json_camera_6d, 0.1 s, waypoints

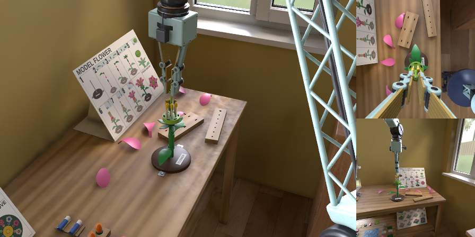R -21 -99 1280, -3 83 56, 84 33 -44, 12. Base. Camera 943, 1 -82 -57
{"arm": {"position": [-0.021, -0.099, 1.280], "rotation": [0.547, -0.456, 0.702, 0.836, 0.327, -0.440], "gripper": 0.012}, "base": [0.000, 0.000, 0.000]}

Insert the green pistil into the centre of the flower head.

{"arm": {"position": [-0.021, -0.098, 1.281], "rotation": [0.547, -0.456, 0.702, 0.837, 0.326, -0.440], "gripper": 0.000}, "base": [0.000, 0.000, 0.000]}
